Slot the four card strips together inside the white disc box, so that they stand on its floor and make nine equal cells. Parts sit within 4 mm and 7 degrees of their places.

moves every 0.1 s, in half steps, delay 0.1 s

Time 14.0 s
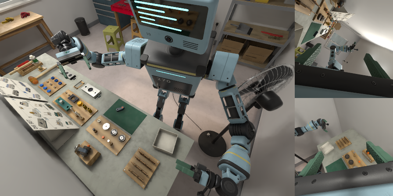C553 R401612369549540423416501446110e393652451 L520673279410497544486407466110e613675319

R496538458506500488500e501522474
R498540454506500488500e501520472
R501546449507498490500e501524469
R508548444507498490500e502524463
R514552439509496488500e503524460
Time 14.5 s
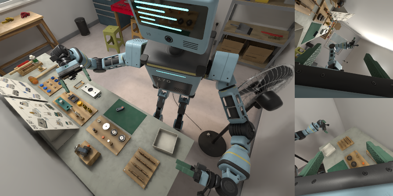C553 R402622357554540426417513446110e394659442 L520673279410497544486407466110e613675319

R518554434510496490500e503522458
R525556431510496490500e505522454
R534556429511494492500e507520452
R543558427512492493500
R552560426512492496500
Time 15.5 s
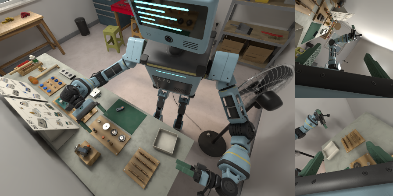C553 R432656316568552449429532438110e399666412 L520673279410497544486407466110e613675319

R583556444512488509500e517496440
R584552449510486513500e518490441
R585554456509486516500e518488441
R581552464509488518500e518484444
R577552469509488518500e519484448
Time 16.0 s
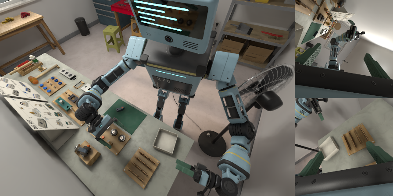C553 R455671304565566463433529432110e405664396 L520673279410497544486407466110e613675319

R572548473507488520500e520480450
R563548477506488521500e521478451
R557546482504488522500e520478457
R550546487503488523500e520476460
R542544489501488522500e519476463
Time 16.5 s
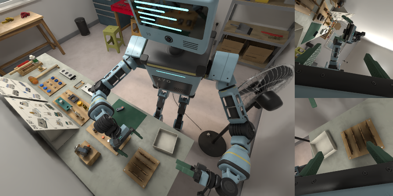C553 R471683299555579473436520426110e411658383 L520672279410497544486407466110e613675319

R536538491501490522500e519476465
R530536493501492522500e519478468
R522532493500492520500e517478472
R518530494500492517500e515480476
R512526496500494517500e514482479
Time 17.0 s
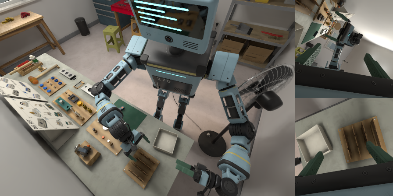C553 R478693296541588478439508421110e416652374 L520672279410497544486407466110e613675319

R509522498499494516500e512484483
R508518497498496511500e509486486
R505514496500496510500e509488488
R502510499499496508500e507492492
R502506499499498506500e504494495
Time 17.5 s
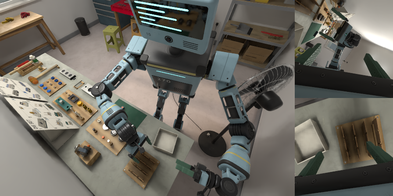C553 R480698296531592478443500418110e419648371 L520672279410497544486407466110e613675319

Re502498496
hold
hold
hold
R500504500500500500460
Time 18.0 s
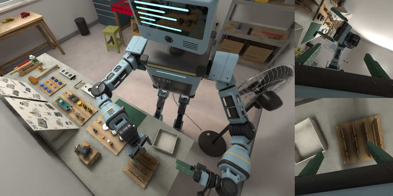C553 R480698296531593479443500418110e419648370 L520672279410497544486407466110e613675319

R500510497500500500460
R500516497500500500460
R502518499499500498460
R502518499499500498460
R500516497500500500460
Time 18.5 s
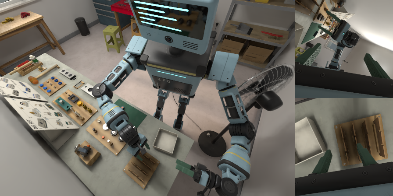C553 R480702295531592478443500418050e419650370 L520672279410497544486407466110e613675319

R502512499500500500470
R502510499
hold
hold
hold
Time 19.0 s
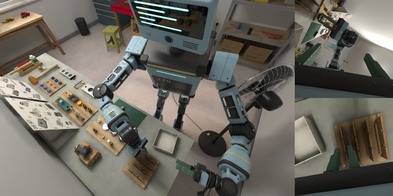C553 R481704295531592478443500418020e420651370 L520672279410497544486407466110e613675319

R500516500
R500532500
R500536500
R500532500
R501532502
R501528502
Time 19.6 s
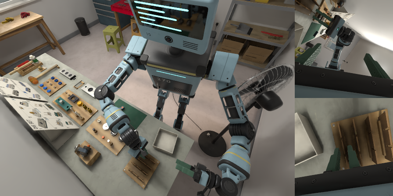C553 R481713295531592478442500418020e421655371 L520672279410497544486407466110e613675319

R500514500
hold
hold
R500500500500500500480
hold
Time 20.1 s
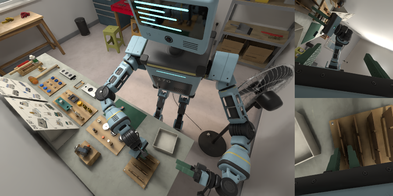C553 R481715295531592478443500418004e422656371 L520672279410497544486407466110e613675319

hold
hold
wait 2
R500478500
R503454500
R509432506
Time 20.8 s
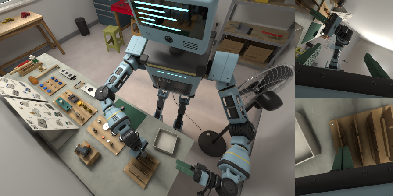C553 R481712295531592478442500418002e421654371 L520672279410497544486407466110e613675319

R522424513500496500500
R549446531500488500500
R575480549500484500500
R588496556500482500500
R588498556502482499500
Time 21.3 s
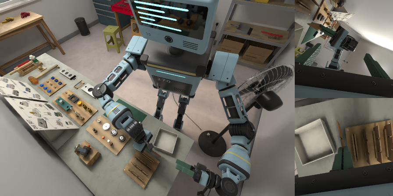C553 R496699305533592481452499412002e422650368 L520672279410497544486407466110e613675319

R579504551502482499500e524502482
R565512543500484500500
R541522527
R520530513500496500500
R505520504
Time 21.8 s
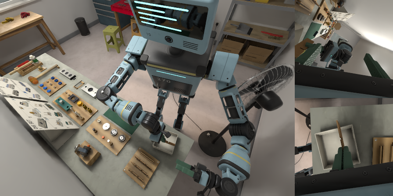C553 R510703315535593485461500408002e427652365 L520672279410497544486407466110e613675319

hold
hold
hold
R495504504501502504500
R491510504502502509500
R494510502503500510500
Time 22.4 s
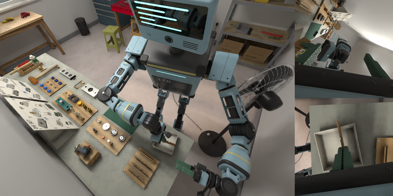C553 R510705315533593485461499408002e427652365 L520672279410497544486407466110e613675319

R498510501503500508500
R500510500
R500512500
R502510499
R504506499
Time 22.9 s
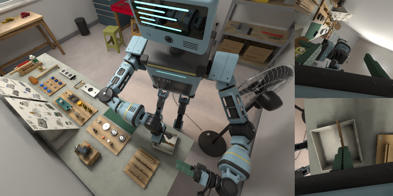C553 R510708315529595487461499408002e429653364 L520672279410497544486407466110e613675319

R503506500499500496500
R500510500497500492500
R497510500497500492500
R496508501497500492500
hold
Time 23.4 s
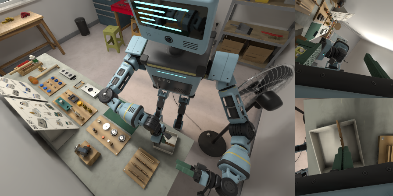C553 R510710315533593485461499408002e427656367 L520672279410497544486407466110e613675319

R500502500499500498500
hold
hold
R500508500500498500500
R500516500
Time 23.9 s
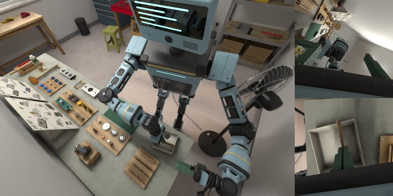C553 R509711315535592484462499408002e427657367 L520672279410497544486407466110e613675319

R500520500
R500522500
R500522500
R500516500
R500510500
